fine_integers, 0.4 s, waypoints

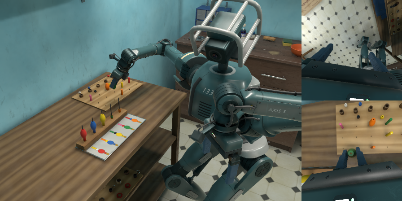R 390 -457 126, 37 -34 -86, -68 -73 1, 27. L 270 379 281, 0 0 -100, 0 -100 0, 110. Base. Camera 611 828 822, -27 -80 -53, -94 33 -2
39011,-45667,12592,26629,-10406,7134,2657,27009,37880,28114,-31414,-28,-16,11000,0,0,0

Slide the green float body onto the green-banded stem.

41759,-31402,16322,27713,-8436,7352,43,27013,37883,28111,-31419,-28,-16,11000,-17,-11,-1
